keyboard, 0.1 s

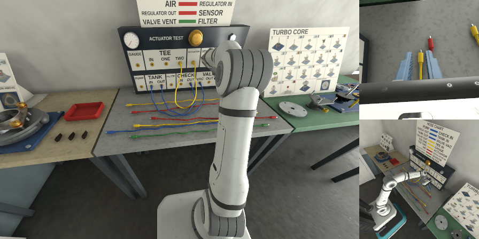R 303 346 646, 69 72 8, 13 -1 -99, 23. Base. Camera 1278, 0 69 72, 100 0 0

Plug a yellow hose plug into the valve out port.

> d1 f9 e1
